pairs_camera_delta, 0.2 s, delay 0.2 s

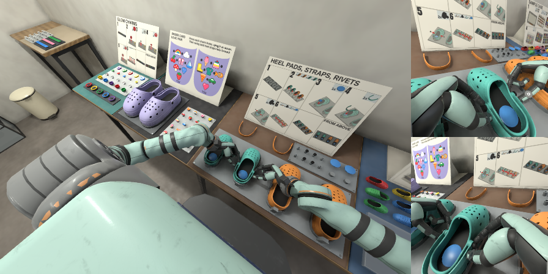R 198 142 567, -75 21 62, 42 -57 71, 8, tips 12 24 105, 13 52 105, 6 37 57. L 127 103 596, 45 89 9, -69 41 -60, 8, tips 12 -25 104, 13 -54 105, 6 -37 55. Base. Camera 595, -5 -56 -83

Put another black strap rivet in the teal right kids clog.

R: position x=+1 y=+1 z=-1 rotation rx=+0.1 ry=-0.1 rz=+0.0 grip=+6 thumb thumb_x=+1 thumb_y=-2 thumb_z=+0 index index_x=+0 index_y=+8 index_z=+0 middle middle_x=+0 middle_y=-1 middle_z=+4 | L: position x=-1 y=-1 z=+0 grip=+3 thumb thumb_x=+0 thumb_y=+2 thumb_z=+0 index index_x=-1 index_y=-4 index_z=+0 middle middle_x=+0 middle_y=+0 middle_z=+0 | base forward=+0 left=+0 turn_left=+0.0
